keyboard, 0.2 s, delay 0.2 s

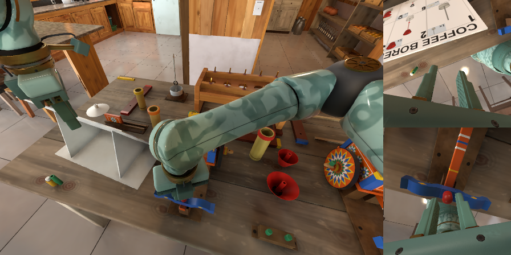R -22 407 164, 0 100 1, 97 -1 25, 28. L -272 235 263, 0 100 0, 61 0 -79, 32. Base. Head 0 45. Camera 549, 0 71 71, 100 0 0

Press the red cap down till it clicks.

R> f17
